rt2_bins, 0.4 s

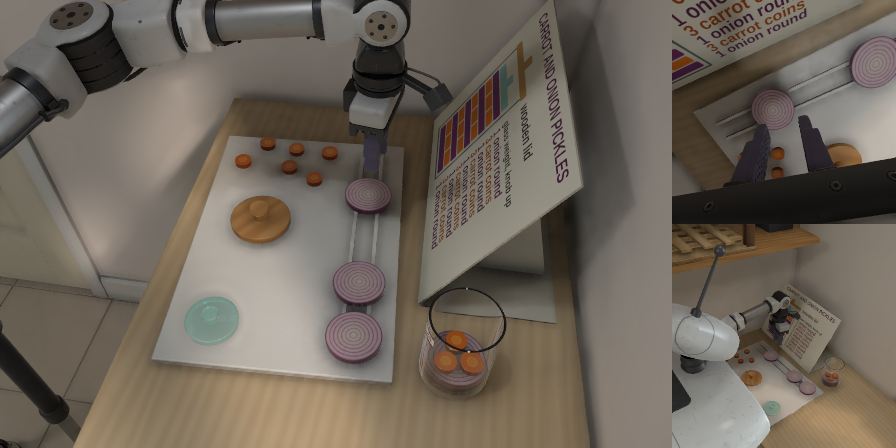R 720 391 138, 1 0 -100, -17 -98 0, 32. Base. Camera 765 -260 717, -11 66 -75, 99 15 -1

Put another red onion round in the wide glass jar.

0 121 140 112 129 126 132 182 128 128 128
